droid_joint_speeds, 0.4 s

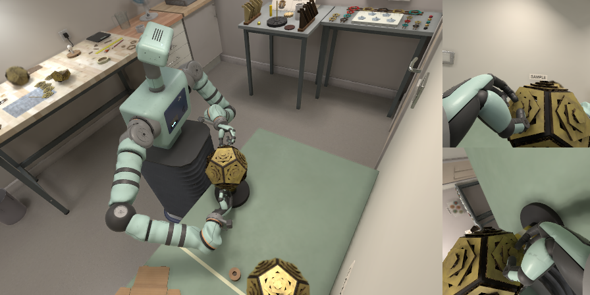R joints 46 81 -62 90 -32 87 -155, 427 -256 143, -23 86 45, 15 48 -86, 8, tips 14 24 90, 15 53 92, 5 37 56. L joints 36 13 -47 133 10 -67 101, 388 -115 218, 24 -88 -41, -87 0 -50, 8, tips 14 -24 91, 15 -52 92, 6 -37 56. Torso joints 218. Base. Camera 717 -693 927, -36 58 -73, 92 37 -16

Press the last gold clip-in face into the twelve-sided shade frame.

[0.07, 0.04, -0.08, 0.11, 0.09, -0.11, 0.04, 1.00, 0.000, 0.000, 0.000, 0.000, 0.000, 0.000, 0.000, 0.000, 0.000, 0.03, -0.03, -0.05, -0.10, -0.09, 0.06, 0.04, 1.00, 0.000, 0.000, 0.000, 0.000, 0.000, 0.000, 0.000, 0.000, 0.000, 0.001, 0.000, 0.000, 0.000]
